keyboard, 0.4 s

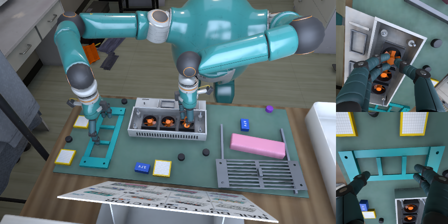R -253 659 500, 1 100 1, 11 -1 99, 97, tips 0 -58 145, 12 56 146, -12 56 147. L 45 651 529, 0 100 0, 20 0 -98, 7, tips 0 13 145, 12 -13 146, -12 -10 146. Base. Camera 1519, -3 76 65, 100 3 0

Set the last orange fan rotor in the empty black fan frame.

L> d2 f5 s1 x7
